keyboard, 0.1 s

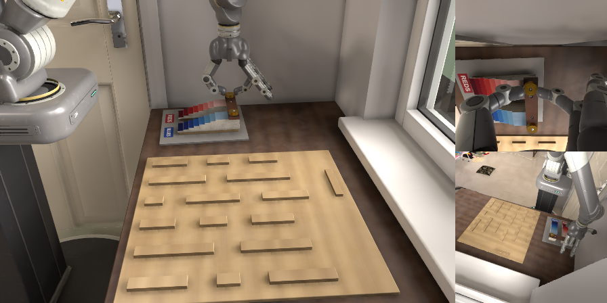R -3 475 1163, 0 100 3, 100 0 0, 20, tips 0 -23 158, 30 114 166, 0 20 160, -30 113 166. Camera 548, -1 50 87, 100 2 0

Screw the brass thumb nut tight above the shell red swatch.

> e11 x15 index 0 -2 1 ring 0 -1 1
